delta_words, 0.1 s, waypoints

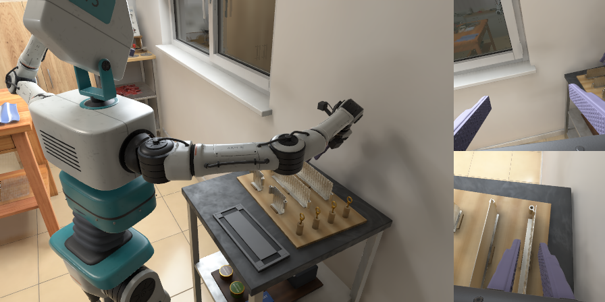R 313 591 978, -21 87 44, 90 0 43, 30. L -366 255 1201, 84 42 36, 39 1 -92, 128. Base. Camera 719, 0 50 86, 100 0 0

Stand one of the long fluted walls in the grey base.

R right 4 down 7 near 3 tipaway 0 L right 0 B500500500
